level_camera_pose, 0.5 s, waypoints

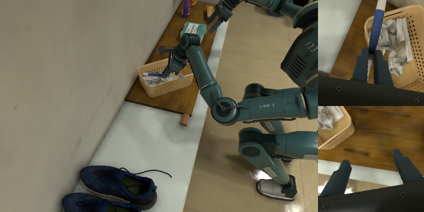R 261 616 1122, -54 84 -1, -4 -1 100, 70. L 29 682 825, -43 89 16, 10 -13 99, 10. Camera 842, 0 73 68, 100 0 0
R565654531446584499496499600070 L507671456457589516510487599010

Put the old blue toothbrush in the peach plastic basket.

L507668475452587513477474594000
